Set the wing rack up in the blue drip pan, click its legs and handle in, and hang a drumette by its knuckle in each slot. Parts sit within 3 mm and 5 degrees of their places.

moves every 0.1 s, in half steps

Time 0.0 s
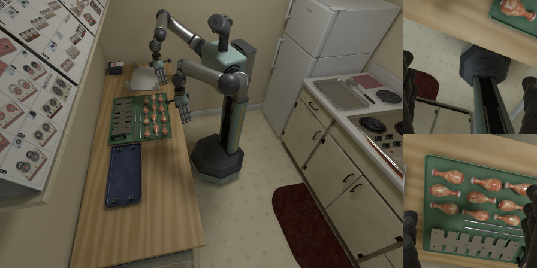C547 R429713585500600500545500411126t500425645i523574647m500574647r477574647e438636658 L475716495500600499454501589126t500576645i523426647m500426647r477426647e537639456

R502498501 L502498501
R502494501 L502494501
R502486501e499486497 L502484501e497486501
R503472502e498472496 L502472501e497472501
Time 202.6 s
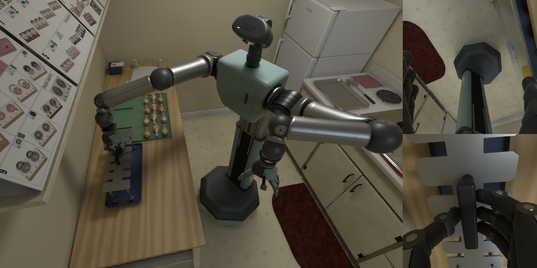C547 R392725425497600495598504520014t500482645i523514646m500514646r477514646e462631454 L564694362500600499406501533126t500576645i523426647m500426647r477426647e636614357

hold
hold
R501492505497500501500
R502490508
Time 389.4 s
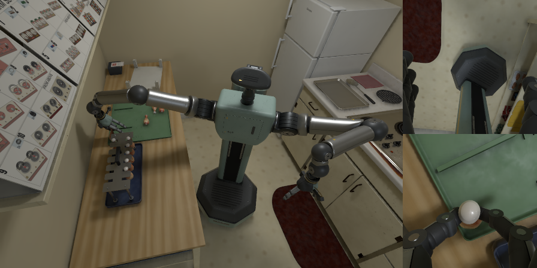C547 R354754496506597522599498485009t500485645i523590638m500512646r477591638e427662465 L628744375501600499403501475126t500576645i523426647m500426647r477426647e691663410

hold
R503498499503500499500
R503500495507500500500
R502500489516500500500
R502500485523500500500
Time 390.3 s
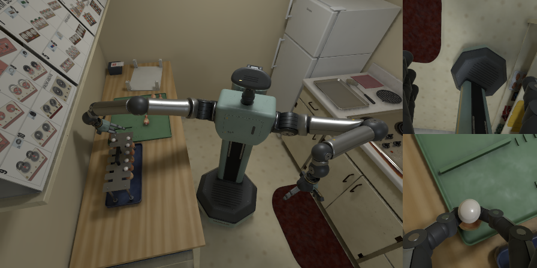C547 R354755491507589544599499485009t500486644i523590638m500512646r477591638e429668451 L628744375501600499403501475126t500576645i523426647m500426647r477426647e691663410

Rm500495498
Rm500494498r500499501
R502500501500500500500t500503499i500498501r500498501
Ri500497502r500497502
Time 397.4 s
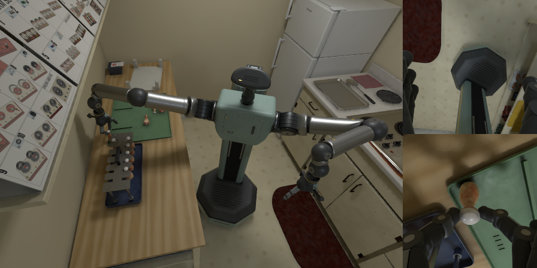C547 R353750487499600501513500599019t500480645i523588640m500517646r477582643e425667467 L628744375501600499403501475126t500576645i523426647m500426647r477426647e691663410

hold
Rt500505498i500499500m500492497
R502488501t500502499i500503498m500495498r500503499e505486503
R502470501r500507497e509472508
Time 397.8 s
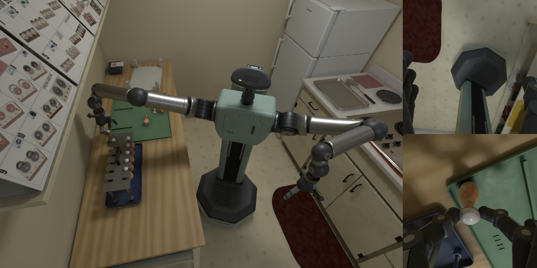C547 R353749487499600501513499599020t500480645i523586642m500517646r477578645e426665467 L628744375501600499403501475126t500576645i523426647m500426647r477426647e691663410

R504452500500504500500t500503499i500502499r500508496e513464510
R509438501500510500500i500502498r500506497e515464511
R512444500500520500500t500505499m500494498e513472505
R516468500501530498500i500500499m500492498r500499500
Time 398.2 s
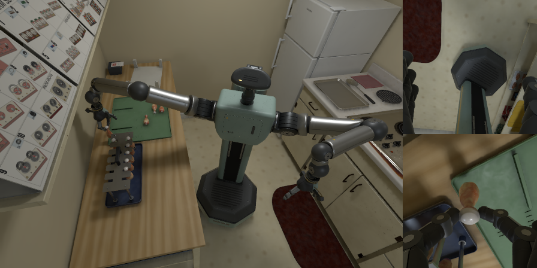C547 R354738487498600501521500598020t500479645i523589640m500517646r477586641e428658469 L629744375501600499403501475126t500576645i523426647m500426647r477426647e691663410

R519488499501536498500t500506498i500495503m500491497r500496502
R519494499500538500500t500507498i500493504m500490497r500495503
R519492499500538500500t500508498i500493504m500488496r500495503
R522492499499538497500t500508497i500494503
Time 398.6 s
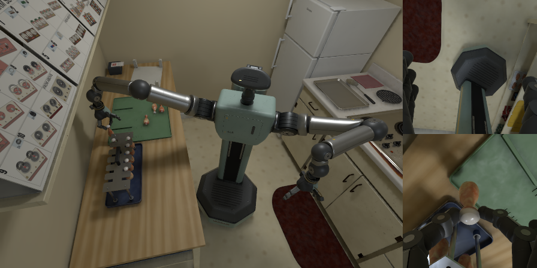C547 R357737486499600501548500588019t500480645i523583643m500517646r477582643e431654466 L628744375501600499403501475126t500576645i523426647m500426647r477426647e691663410

R521492500501536498500t500508497i500495502m500487495r500497501
R521492500501536498500r500498501
R519492499500538500500
R520492498500538500500
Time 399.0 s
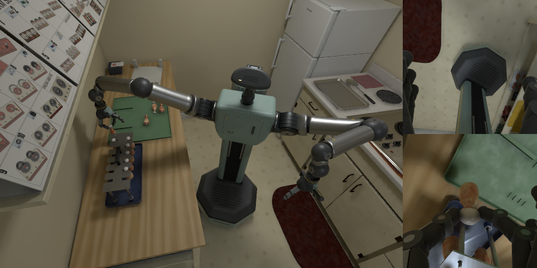C547 R361736486500600500570500571019t500480645i523578645m500517646r477579645e434650464 L628744375501600499403501475126t500576645i523426647m500426647r477426647e691663410

R521492500500538500500
R521492500501538498500
R519492499501538498500
R519492499500536500500
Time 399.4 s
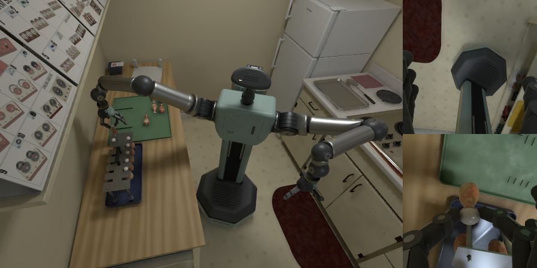C547 R365734486501600500588499548019t500480645i523578645m500517646r477579645e437646462 L628744375501600499403501475126t500576645i523426647m500426647r477426647e691663410

R521492500500538500500
R521492500500538500500
R520494498498536499500
R519492499500538500500
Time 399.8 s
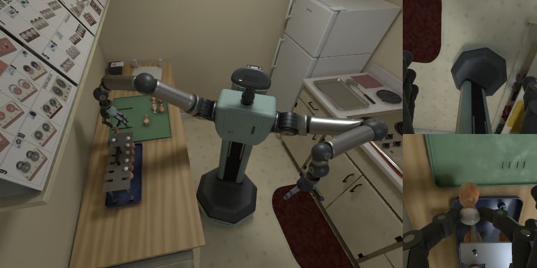C547 R369733485500600499598500521019t500480645i523578645m500517646r477579645e440642461 L629744375501600499403501475126t500576645i523426647m500426647r477426647e691663410

R519492499500538500500
R519492499500538500500
R521492500500536500500
R521492500500538500500
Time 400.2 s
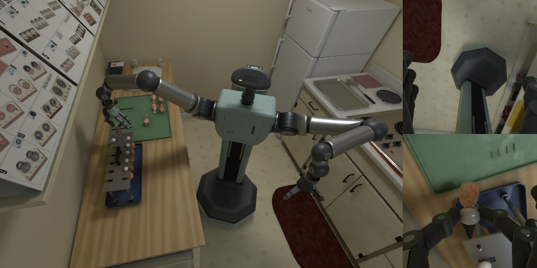C547 R373732485500600498600500493019t500480645i523578645m500517646r477579645e444638461 L628744375501600499403501475126t500576645i523426647m500426647r477426647e691663410

R519492499500538500500
R519492499500536500500
R521492500500538500500
R519494499500536500500
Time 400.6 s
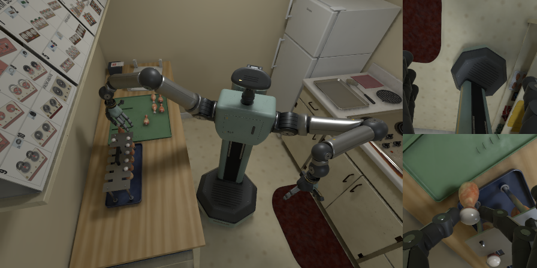C547 R376731484499600498594500465019t500480645i523578645m500517646r477579645e448634460 L629744375501600499403501475126t500576645i523426647m500426647r477426647e691663410

R518492501500536500500
R520494502501538498500
R521492500500538500500
R519492499500538500500
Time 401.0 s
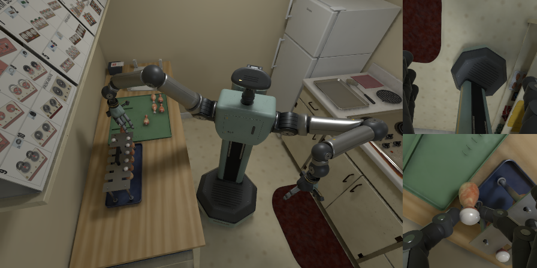C547 R380730484498600498580500440019t500480645i523578645m500517646r477579645e451631460 L628744375501600499403501475126t500576645i523426647m500426647r477426647e691663410

R519492499500538500500e519480506
R519494499500538500500
R521494500500538500500
R519492499500538500500
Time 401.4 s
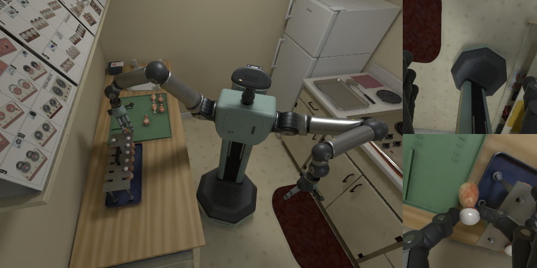C547 R384729484498600498559500419019t500480645i523578645m500517646r477579645e456627461 L629744375501600499403501475126t500576645i523426647m500426647r477426647e691663410

R519492499500536500500
R519492499500536500500e518492489
R518494501502538501500e514496483
R518494501502536501500e514498480
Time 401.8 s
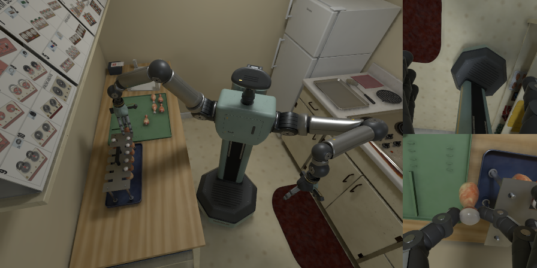C547 R388728483497600499535500406019t500480645i523578645m500517646r477579645e459625459 L629744375501600499403501475126t500576645i523426647m500426647r477426647e691663410

R516494500500530500500e510498483
R512494502500522500500
R505496503500514500500
R503498502
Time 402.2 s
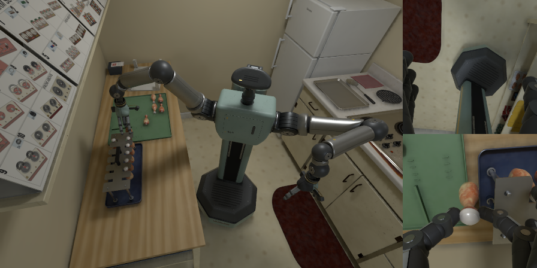C547 R390727483496600499517500402019t500480645i523578645m500517646r477579645e461624457 L629744375501600499403501475126t500576645i523426647m500426647r477426647e691663410

hold
hold
hold
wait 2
R501500503
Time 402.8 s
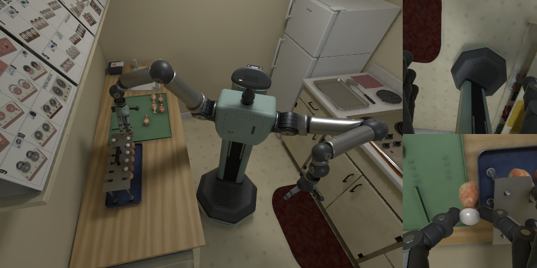C547 R390727483496600499517500401019t500480645i523578645m500517646r477579645e461624457 L629744375501600499403501475126t500576645i523426647m500426647r477426647e691663410

hold
hold
hold
R485498498499500502500
R464496495500500504500
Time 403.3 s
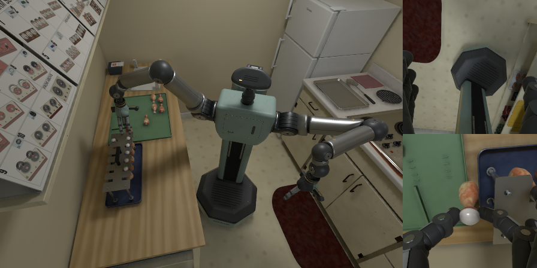C547 R389727483496600499517500401019t500480645i523578645m500517646r477579645e460625458 L629744375501600499403501475126t500576645i523426647m500426647r477426647e691663410

R438496492500500504500
R421496489499500506500
R413496487498500508500
R413494487499500509500
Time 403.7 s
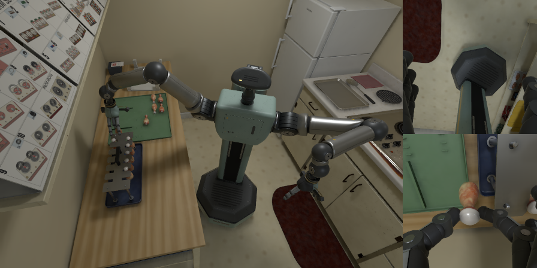C547 R373727480492600499517500401019t500480645i523578645m500517646r477579645e452629462 L628744375501600499403501475126t500576645i523426647m500426647r477426647e691663410

R419496477499502509500
R433498464499502509500
R465502448499500506500
R496506435
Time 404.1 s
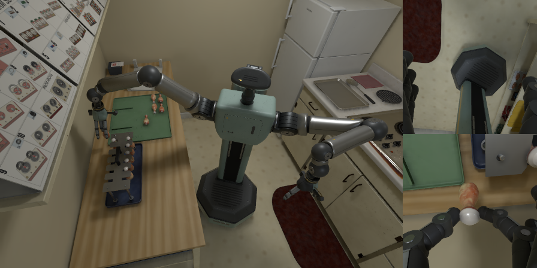C547 R358727472487599498516500401019t500480645i523578645m500517646r477578645e446635464 L628743375501600499403501475126t500576645i523426647m500426647r477426647e691663410

R514506432
R516506431
R516508431
R515508433
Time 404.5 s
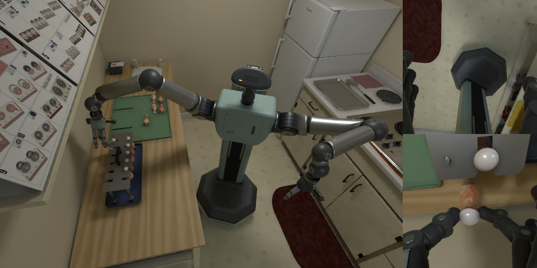C547 R360729457486599498517501401019t500480645i523578645m500517646r477578645e448635456 L629744375501600499403501475126t500576645i523426647m500426647r477426647e691663410

R516510431
R515508433
R513506445
R509502459
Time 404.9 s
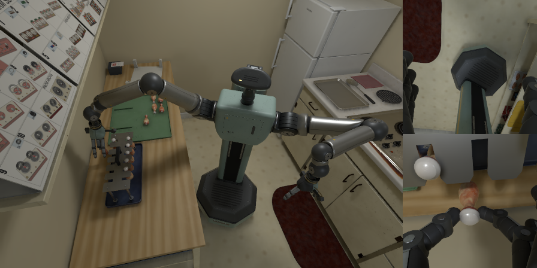C547 R363731442486599498517500401019t500480645i523578645m500517646r477578645e450635450 L629744375501600499403501475126t500576645i523426647m500426647r477426647e691663410

R505500480
R503498495
hold
hold
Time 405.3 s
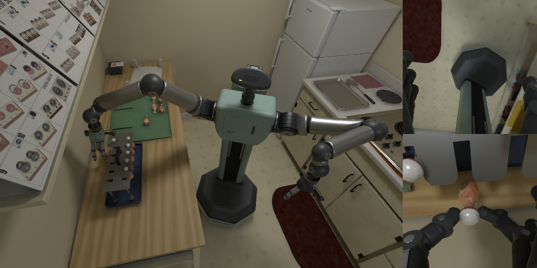C547 R364731439486599498517500401019t500480645i523578645m500517646r477578645e450636449 L629744375501600499403501475126t500576645i523426647m500426647r477426647e691663410

R510498503499500495500
R519498506499500490500
R533498510499504486500
R546498512498508483500
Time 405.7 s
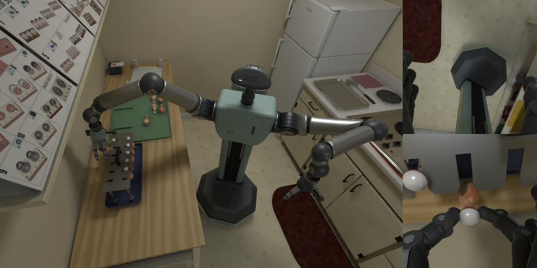C547 R367732440493600497515498401019t500480644i523578645m500517646r477578645e450635451 L628744375501600499403501475126t500576645i523426647m500426647r477426647e691663410

R549498512498512487500
R543498509500514496500
R534500506500512500500
R523504504500508500500
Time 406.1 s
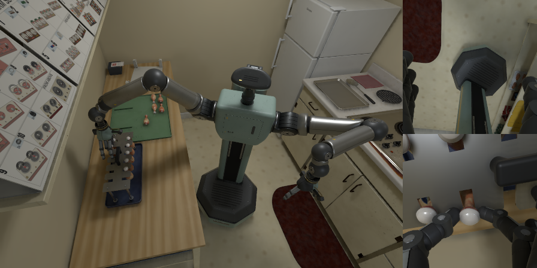C547 R376732442498600497506497400019t500480644i523578645m500517646r477578645e454631452 L629744375501600499403501475126t500576645i523426647m500426647r477426647e691663410

R511504504500504500500
hold
hold
R503500502
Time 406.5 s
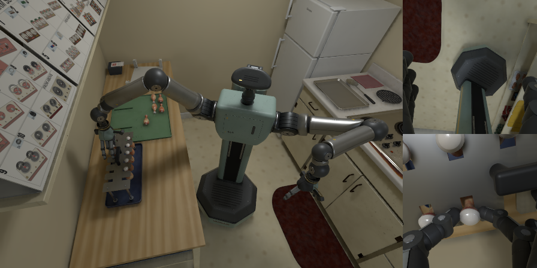C547 R378732442498600497504497400018t500481644i523578645m500517646r477578645e455630452 L629744375501600499403501475126t500576645i523426647m500426647r477426647e691663410

hold
hold
hold
Rt500503499m500493497
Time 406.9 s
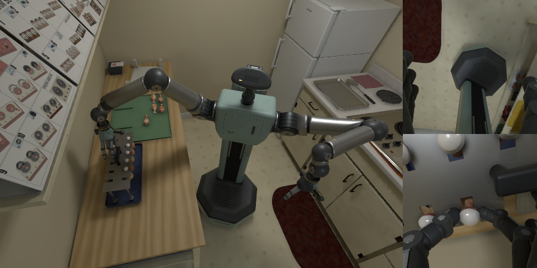C547 R378733442498600497504497400018t500481644i523578645m500517646r477578645e455630452 L629744375501600499403501475126t500576645i523426647m500426647r477426647e691663410

Rt500499500m500499500
Rm500501500
Rt500499500
R502500504t500499500m500500499
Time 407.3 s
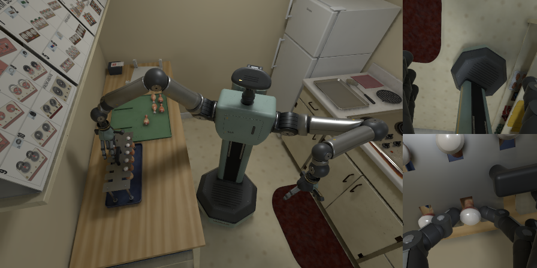C547 R378733442498600497504497400021t500480644i523578645m500519647r477578645e455630452 L629744375501600499403501475126t500576645i523426647m500426647r477426647e691663410

Rt500498500m500500499
Rt500493501i500502499m500504500r500502499
Rt500491501i500512494m500506500r500513493
Rt500490501i500517491r500514492
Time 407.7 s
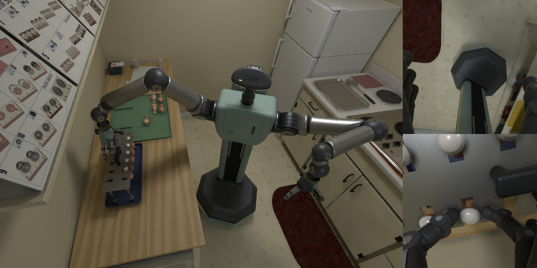C547 R378733442498600497504497400027t500477644i523581643m500522646r477582644e455630452 L629744375501600499403501475126t500576645i523426647m500426647r477426647e691663410

Rt500491501i500514492r500514492
R499492502t500493501i500512491m500501500r500511492
R499478502t500494501i500505496r500510492
R505466519500492500500t500500501i500505496
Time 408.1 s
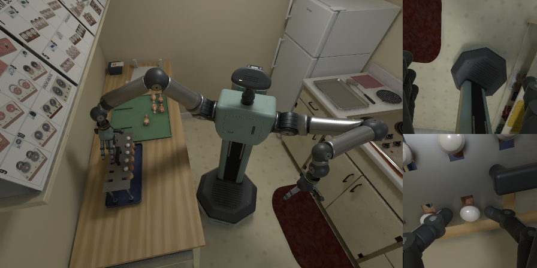C547 R378731442498600497504497400038t500469645i523595635m500525646r477598633e456630452 L629744375501600499403501475126t500576645i523426647m500426647r477426647e691663410

R513464549500476500500t500503500r500505496
R520472578498462499500t500505500i500504497
R523488596498454499500
R525498602498452499500i500503497
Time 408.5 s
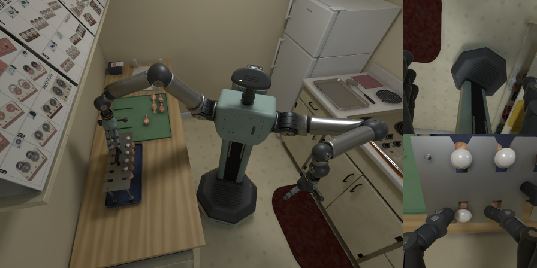C547 R382725457499600496529497404035t500472645i523600632m500525646r477603629e459626455 L629744375501600499403501475126t500576645i523426647m500426647r477426647e691663410

R525502602498450499500
R525502602498450499500
R525502602500450500500
R525500604500450500500
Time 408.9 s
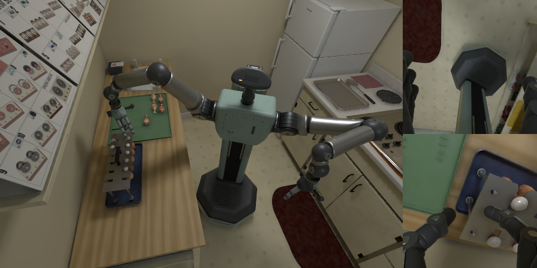C547 R387726479501600496562497422034t500473645i523602629m500525646r477603629e457627457 L629744375501600499403501475126t500576645i523426647m500426647r477426647e691663410

R525500604500450500500
R524502606500450500500
R524502606500448500500
R525502604500448500500
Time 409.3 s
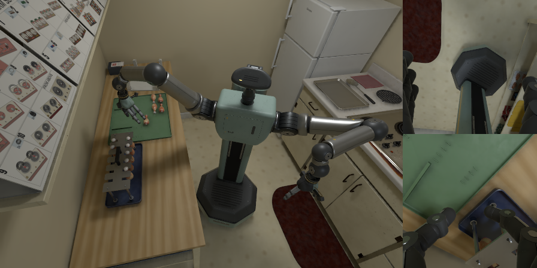C547 R393727502502600497587497451034t500473645i523602629m500525646r477603629e452630461 L629744375501600499403501475126t500576645i523426647m500426647r477426647e691663410

R525500602500450500500
R525500602500450500500
R525502602500450500500
R524504603500450500500
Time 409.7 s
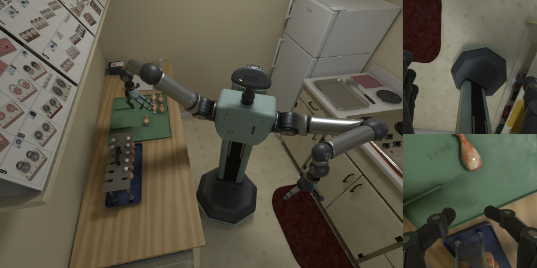C547 R398727524504600498599496487034t500473645i523602629m500525646r477603629e445634469 L629744375501600499403501475126t500576645i523426647m500426647r477426647e691663410

R524506603502450501500
R521528584502460501500
R515564550500476500500
R508590523500490500500
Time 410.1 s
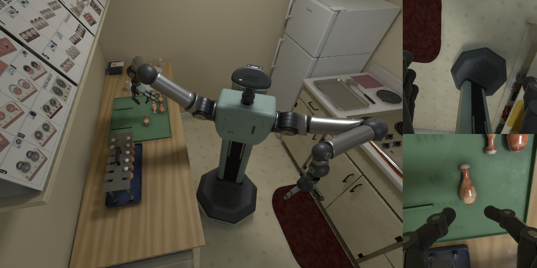C547 R403734541504600500599496516034t500473645i523602629m500525646r477603629e438642478 L629744375501600499403500475126t500576645i523426647m500426647r477426647e691663410

R504598509
R503582502
R504556500
R503530502
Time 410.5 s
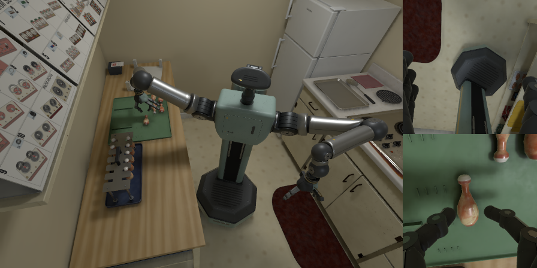C547 R403753542504600500598496518034t500473645i523602629m500525646r477603629e432651480 L628744375501600499403501475126t500576645i523426647m500426647r477426647e691663410

R503510502
hold
R502498501
hold
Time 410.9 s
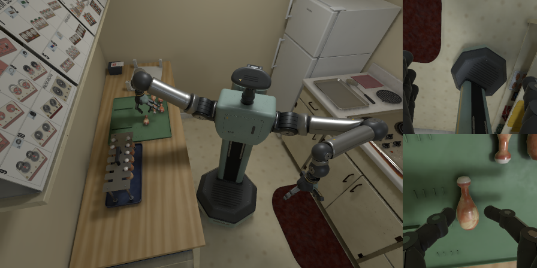C547 R403754542504600500598496517034t500473645i523602629m500525646r477603629e431651480 L629744375501600499403501475126t500576645i523426647m500426647r477426647e691663410

R501506503t500504500m500497501
R498518503502498501500t500505500m500496501
R497536505m500496500
R497556505t500504499m500495499
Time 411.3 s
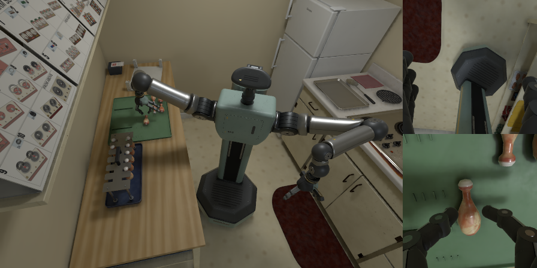C547 R402758542504600501598496518027t500477645i523602629m500522647r477603629e430654480 L629744375501600499403501475126t500576645i523426647m500426647r477426647e691663410

R495564504501500503500t500510497i500495504m500487495r500497502
R498556503t500501500i500501500m500499500r500500499e490522513
R502536501r500501499
R504520500t500496501
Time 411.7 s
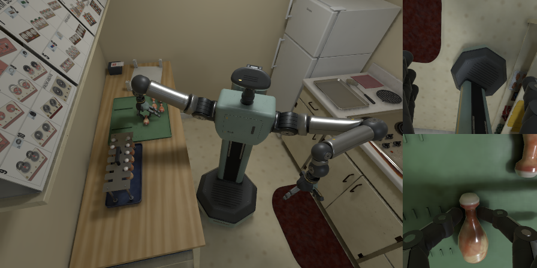C547 R401770543503600501598497518019t500481644i523602630m500517646r477601630e427659483 L628744375501600499403501475126t500576645i523426647m500426647r477426647e691663410

R504508500
Rt500497501
R502508501t500497501
hold
Rt500496502
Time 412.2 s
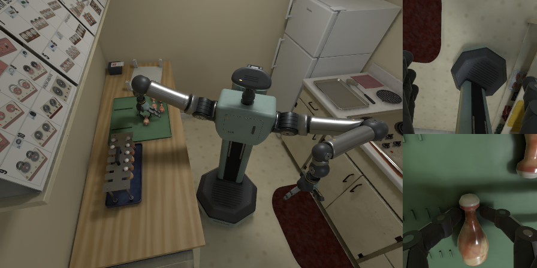C547 R401770543502600502598498518021t500481644i523603629m500520646r477603629e427659483 L629744375501600499403501475126t500576645i523426647m500426647r477426647e691663410

R503504502
R502498501t500495502
R502496501t500495502
hold
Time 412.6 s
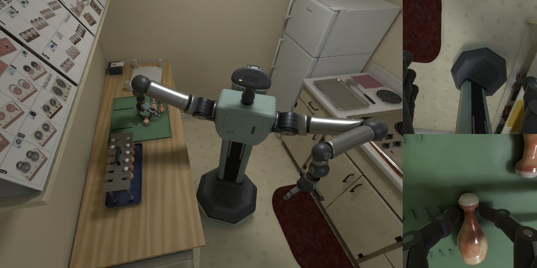C547 R401770543502600502598497518024t500478645i523603629m500520646r477603629e427659483 L629744375501600499403501475126t500576645i523426647m500426647r477426647e691663410

hold
hold
Rt500504500m500497500
Rt500506499m500495500
Rt500507499
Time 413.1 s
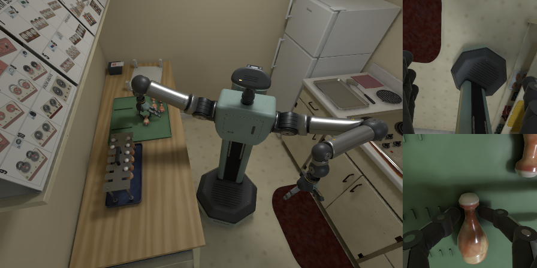C547 R401770543503600502598497518019t500480645i523603629m500517647r477603629e428659483 L628744375501600499403501475126t500576645i523426647m500426647r477426647e691663410

Rt500507499m500495500
Rt500506500m500495500
Rt500505500
Rt500503499i500498502m500495498r500498502
Ri500494505m500494497r500495504
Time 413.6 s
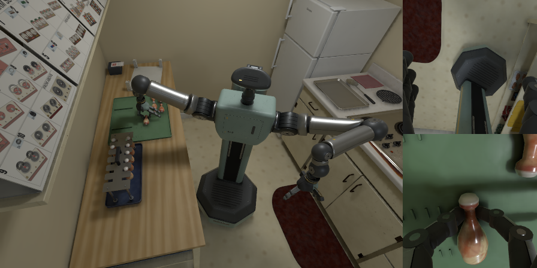C547 R401770543503600502598497518010t500486645i523603629m500513647r477603629e427659483 L628744375501600499403501475126t500576645i523426647m500426647r477426647e691663410

R502494501t500504498m500493497r500494505
R503490499i500494505m500494498r500495504
R503482499i500494505r500494505
R502478501i500494504r500494504
